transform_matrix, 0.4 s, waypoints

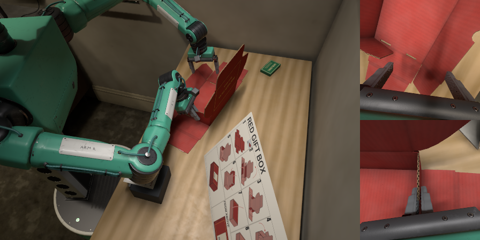R 600 81 35, 48 -20 -85, -35 -94 2, 6. L 639 325 74, 17 -4 -98, -95 27 -17, 109. Base. Camera 618 -582 905, -9 59 -80, 100 3 -8
right matrix: 0.802 -0.353 0.481 0.600 -0.292 -0.935 -0.200 0.081 0.521 0.020 -0.854 0.035; gripper: 0.006
left matrix: -0.271 -0.948 0.170 0.639 -0.963 0.268 -0.037 0.325 -0.010 -0.174 -0.985 0.074; gripper: 0.109
base: 0.000 0.000 0.000

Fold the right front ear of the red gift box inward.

right matrix: 0.815 -0.329 0.476 0.598 -0.277 -0.944 -0.178 0.087 0.508 0.013 -0.861 0.034; gripper: 0.005
left matrix: -0.259 -0.946 0.196 0.645 -0.966 0.253 -0.052 0.320 0.000 -0.203 -0.979 0.055; gripper: 0.097
